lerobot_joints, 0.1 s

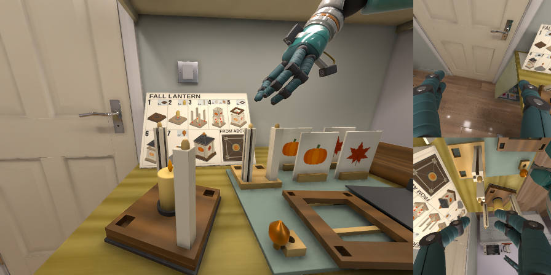R joints 90 66 -57 87 -58 78 40, 518 -132 233, -2 61 -79, -100 -4 0, 44, tips 0 -31 145, 12 30 146, -12 30 147. L joints -7 71 73 138 -98 100 -53, 318 472 316, 75 15 -64, 21 -98 1, 126, tips 0 75 145, 12 -74 147, -12 -74 147. Torso joints 466. Base. Head 0 14. Camera 201 0 215, 97 0 -24, 0 -100 0
{"right_j1.pos": 89.6, "right_j2.pos": 65.7, "right_j3.pos": -56.8, "right_j4.pos": 87.3, "right_j5.pos": -57.9, "right_j6.pos": 77.6, "right_j7.pos": 39.5, "right_grip.pos": 35, "right_thumb_x.pos": 0.0, "right_thumb_y.pos": -30.9, "right_thumb_z.pos": 145.4, "right_index_x.pos": 11.5, "right_index_y.pos": 30.0, "right_index_z.pos": 146.3, "right_middle_x.pos": -11.5, "right_middle_y.pos": 29.7, "right_middle_z.pos": 146.7, "left_j1.pos": -7.2, "left_j2.pos": 71.0, "left_j3.pos": 72.9, "left_j4.pos": 138.4, "left_j5.pos": -98.5, "left_j6.pos": 100.1, "left_j7.pos": -53.3, "left_grip.pos": 100, "left_thumb_x.pos": 0.0, "left_thumb_y.pos": 75.1, "left_thumb_z.pos": 145.4, "left_index_x.pos": 11.5, "left_index_y.pos": -74.1, "left_index_z.pos": 146.5, "left_middle_x.pos": -11.5, "left_middle_y.pos": -74.1, "left_middle_z.pos": 146.5, "t1.pos": 465.9, "forward.pos": 0.0, "left.pos": 0.0, "turn_left.pos": 0.0, "pan.pos": -0.1, "tilt.pos": 14.0}

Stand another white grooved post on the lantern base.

{"right_j1.pos": 86.4, "right_j2.pos": 66.5, "right_j3.pos": -56.2, "right_j4.pos": 83.3, "right_j5.pos": -56.7, "right_j6.pos": 80.9, "right_j7.pos": 30.5, "right_grip.pos": 34, "right_thumb_x.pos": 0.0, "right_thumb_y.pos": -31.0, "right_thumb_z.pos": 145.4, "right_index_x.pos": 11.5, "right_index_y.pos": 30.1, "right_index_z.pos": 146.2, "right_middle_x.pos": -11.5, "right_middle_y.pos": 29.8, "right_middle_z.pos": 146.7, "left_j1.pos": -7.1, "left_j2.pos": 71.0, "left_j3.pos": 73.0, "left_j4.pos": 138.4, "left_j5.pos": -98.5, "left_j6.pos": 100.2, "left_j7.pos": -53.3, "left_grip.pos": 100, "left_thumb_x.pos": 0.0, "left_thumb_y.pos": 75.2, "left_thumb_z.pos": 145.4, "left_index_x.pos": 11.5, "left_index_y.pos": -74.1, "left_index_z.pos": 146.5, "left_middle_x.pos": -11.5, "left_middle_y.pos": -74.1, "left_middle_z.pos": 146.5, "t1.pos": 465.9, "forward.pos": -0.1, "left.pos": 0.2, "turn_left.pos": 0.0, "pan.pos": 0.0, "tilt.pos": 14.0}
